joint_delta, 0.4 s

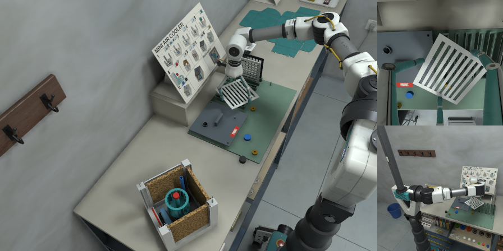R joints 86 62 -107 72 -85 69 -47, 564 -434 97, 2 2 -100, -54 -84 -3, 153, tips 0 -53 199, 84 49 198, -85 49 198. Torso joints 492. Base. Camera 148 586 1217, 36 -52 -78, -87 -49 -7

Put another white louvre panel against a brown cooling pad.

R520512481506501491793486t500503500i487497504m514496504 T501 B500500500
